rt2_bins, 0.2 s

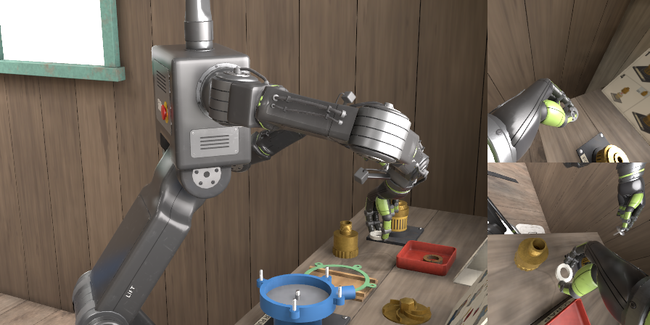R 398 -166 48, 1 1 -100, 4 100 1, 37, tips 15 19 124, 24 71 126, 6 71 125, -10 41 61, -21 40 55. L 518 41 149, 41 -60 -69, -83 -56 0, 0, tips 16 -35 125, 17 -56 127, 6 -45 63, -10 -43 56, -22 -42 51. Base. Camera -317 -1534 641, 26 93 -27, 96 -28 -2

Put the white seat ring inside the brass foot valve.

0 137 135 156 128 128 141 198 128 128 128 128 127 128 128 128 128 128 128 128 128 128 128 128 128 128 128 128 128 255 128 128 128 128 128 128 128 128 128 128 128 128 128 128 128 128 128 128
